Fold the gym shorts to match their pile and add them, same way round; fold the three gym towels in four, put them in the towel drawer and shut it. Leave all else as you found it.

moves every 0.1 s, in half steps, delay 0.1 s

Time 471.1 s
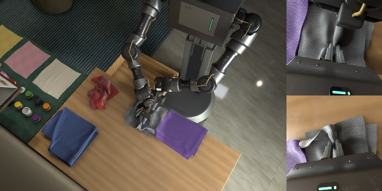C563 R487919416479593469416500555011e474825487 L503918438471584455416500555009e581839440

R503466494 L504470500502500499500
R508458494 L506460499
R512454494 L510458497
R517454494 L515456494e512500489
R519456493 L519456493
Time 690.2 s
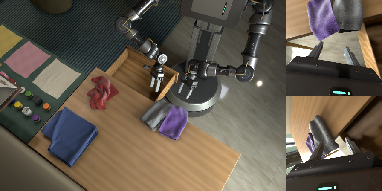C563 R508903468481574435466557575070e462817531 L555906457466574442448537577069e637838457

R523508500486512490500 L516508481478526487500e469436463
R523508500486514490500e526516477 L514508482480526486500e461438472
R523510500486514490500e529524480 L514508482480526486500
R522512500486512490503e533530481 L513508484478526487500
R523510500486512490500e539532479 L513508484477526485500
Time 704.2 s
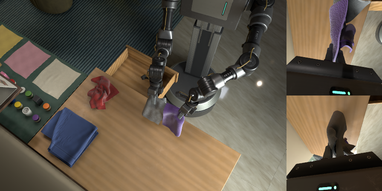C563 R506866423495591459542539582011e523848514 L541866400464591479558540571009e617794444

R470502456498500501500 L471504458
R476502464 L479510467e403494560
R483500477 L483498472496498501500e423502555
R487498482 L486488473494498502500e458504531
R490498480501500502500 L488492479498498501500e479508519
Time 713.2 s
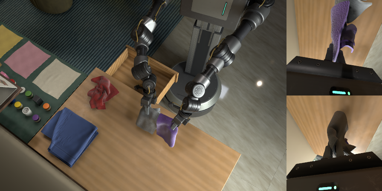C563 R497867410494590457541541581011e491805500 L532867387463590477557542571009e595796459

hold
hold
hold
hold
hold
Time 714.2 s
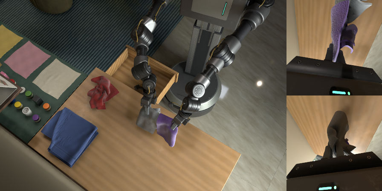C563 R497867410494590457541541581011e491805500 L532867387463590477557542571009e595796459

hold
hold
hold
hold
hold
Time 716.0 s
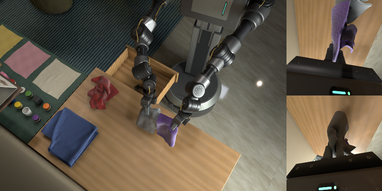C563 R497867410494590457541541581011e490802500 L532867387463590477557541571009e595796459

Re496466495
Re498466494
Re500468494
Re499464496
Re500464496
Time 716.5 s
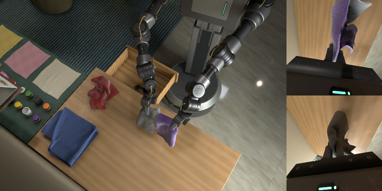C563 R497867410494590457541541581011e489794499 L532867387463590477557541571009e595796459

Re502464495
Re505464496
Re505474496
hold
hold
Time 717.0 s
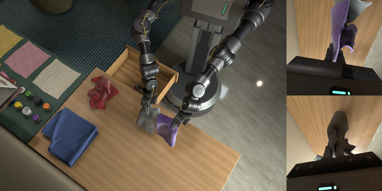C563 R497867410494590457541541581011e490787498 L532867387463590477557542571009e595796459

hold
hold
hold
hold
hold
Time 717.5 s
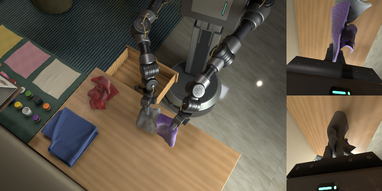C563 R497867410494590457541541581011e490787498 L532867387463590477557542571009e595796459

hold
hold
R506500511504500499500 L511502511504500499500e510480488
R513500523505500496500 L517502523505500496500
R522498536509500495500 L524498536509500495500
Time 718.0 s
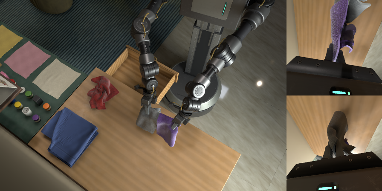C563 R498867412494591459541540582011e488787498 L534867389464591478558540571009e597793456

R529500547512500493500 L529498549512500493500
R531500554514500491500e479488512 L535498557514500491500
R535502559514500491500e477490513 L537498563514502491500
R537500563515500490500e479494512 L538500565515502490500
R537500563517498489500e483494513 L538502565517500489500
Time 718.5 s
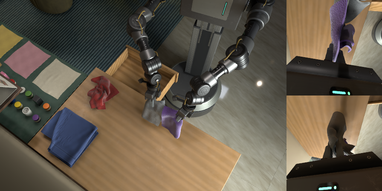C563 R506867426501595468544528585011e482785502 L542867403470594487560529574009e612783446

R534502562519498488500 L537504563519500488500
R535504564521500488500 L537504563521500488500
R536508566521500488500 L538510565523500487500
R534506562521500488500 L535508564522500485500
R531508559521500488500 L534508560520500486500
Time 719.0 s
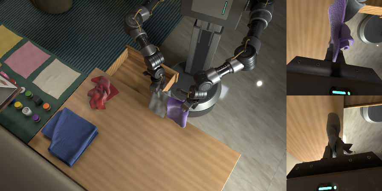C563 R516869442511598484546510588011e479786504 L551868419480598503562510577009e618780443

R528506551517500489500 L529506553519500488500
R522504541514500491500e493502505 L523506543515500490500
R517504532511500494500e495496504 L517504532511500494500
R507502519507500495500e497492499 L509502518507500495500
R502498506
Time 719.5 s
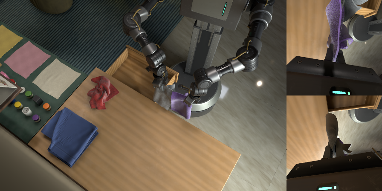C563 R521870452517598494546497589011e477786506 L556869428487598514563498578009e619781442

hold
L500500500
hold
hold
R502498499
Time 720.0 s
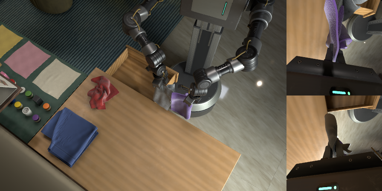C563 R521870452517598494546497589011e477786506 L556870428487598514563497578009e619781443

hold
R503498501
hold
hold
hold
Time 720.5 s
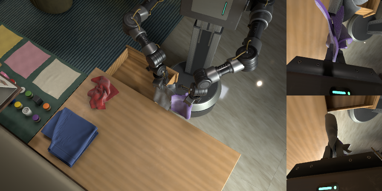C563 R521870452517598494546497589011e477786505 L556869428487598514563498578009e619781443

hold
hold
hold
hold
hold
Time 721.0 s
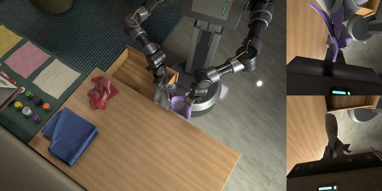C563 R521870452517598494546497589011e477786505 L556869428487598514563498578009e619781443

hold
hold
hold
hold
hold
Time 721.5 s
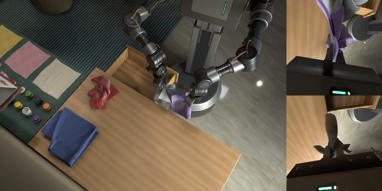C563 R521870452517598494546497589011e477786505 L556869428487598514563498578009e619781443

hold
hold
hold
hold
hold
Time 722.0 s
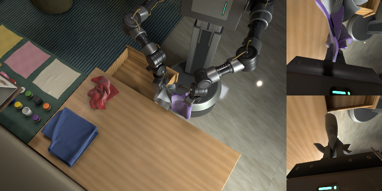C563 R521870452517598494546497589011e477786505 L556869428487598514563498578009e619781443

hold
hold
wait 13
R503500501502498499500 L503500503 B501500500
R504500505 L507500506 B502500499
R505500509 L505500509 B504500498
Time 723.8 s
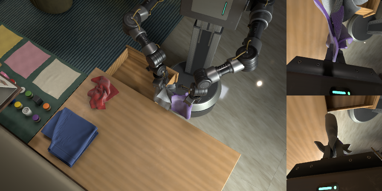C563 R521870452518598494546497589011e478786505 L557869428487598514563498578009e619781442

R506498511 L506500511 B506500497
R507498512 L508500514 B508500497
R508500514 L510500515502498499500 B509500496
R513500516 L514498518 B510500496
R515500518502498499500 L516498519 B511500495
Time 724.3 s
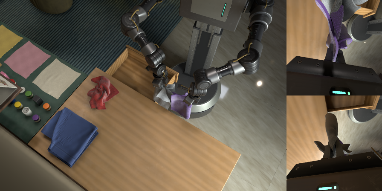C563 R520870452517598494547497588011e474786504 L556870429487598513563498578009e620781436

R519500521 L520500522 B512500495
R520500522502498499500 L520500524502498499500 B513500495
R520500522502498499500 L521500526 B514500494
R520500522 L523500525502498499500 B515500494
R521500524502498499500 L524500527 B516500493
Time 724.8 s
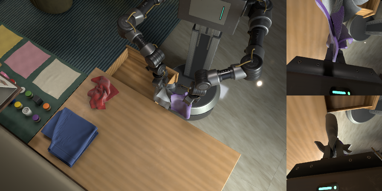C563 R520870452517598494547497588011e469787500 L555870429487598513564498577009e622782427

R523498525502496499500 L525498529502498499500 B517500493
R524500527 L527500528 B517500493
R524500526501498497500 L527500528504498498500 B517500494
R526500526501498497500 L528500529504496498500 B517500493
R527498525502496499500 L528498529 B517500493
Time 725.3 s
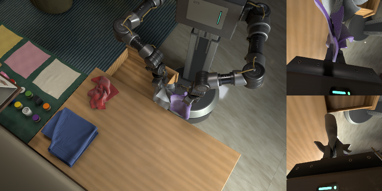C563 R520870452518598494547497588011e463789496 L555869429487598514564497577009e622783416

R524498524 L527500527501498497500 B516500493
R523498522502496499500 L526500528 B516500494
R523500522 L525500526502498499500 B515500494
R524500522 L525498526502498499500 B515500494
R521500521502498499500 L524498524502498499500 B514500494
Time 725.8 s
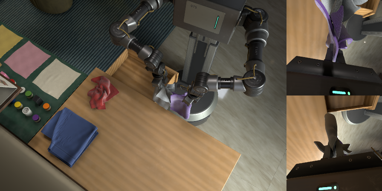C563 R520870452518598494547497588011e460790490 L555870429487598514564497577009e621784407

R520498519 L522500523502498499500 B513500495
R519500517500496500500 L520500519502498499500e512496497 B512500495
R519500515e505498496 L519500517 B511500495
R516500514502498499500e505496496 L516498514502498499500 B509500496
R512498512502498499500 L515498513 B507500497
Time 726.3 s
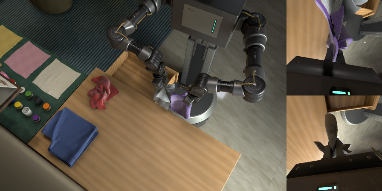C563 R520870452518598494547497588011e457790486 L555870428487598514564497577009e619784400

R512498510 L515500513500498500500 B506500498
R510498506 L512500510 B505500498
R508498503502498499500 L507500505
L505498502 B501500500
R503500501 L505498502501498497500
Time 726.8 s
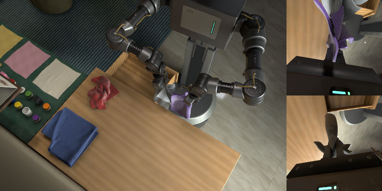C563 R521870452518598494546497589011e457790484 L556870428487598514563498577009e619784398

hold
L501500502502500499500
L500500500
hold
hold
